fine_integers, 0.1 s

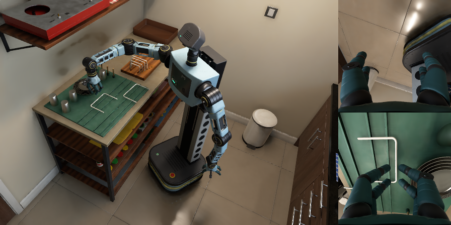R 521 -386 941, -4 8 -100, 48 -87 -9, 15, tips 18 -16 131, 19 16 131, -19 16 131, -19 -16 131. L -63 328 450, -31 -5 -95, 70 -68 -19, 112, tips 19 66 131, 19 -66 131, -19 -66 131, -19 66 131. Base. Camera 907 923 2128, -44 -54 -72, -83 54 10
52075,-38592,94079,-29558,-7676,279,1538,1848,-1577,13110,1857,1581,13103,-1857,1649,13073,-1857,-1631,13144,-6347,32788,45011,-27716,-12146,4788,11170,1859,6609,13105,1857,-6613,13102,-1857,-6612,13102,-1857,6611,13102,0,0,0

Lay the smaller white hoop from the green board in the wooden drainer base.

52139,-38680,94514,-29070,-7548,449,1549,1848,-1561,13112,1857,1658,13112,-1857,1639,13078,-1857,-1645,13142,-6339,32782,45012,-27717,-12148,4770,11170,1859,6612,13103,1857,-6616,13100,-1857,-6616,13100,-1857,6616,13100,6,-4,5
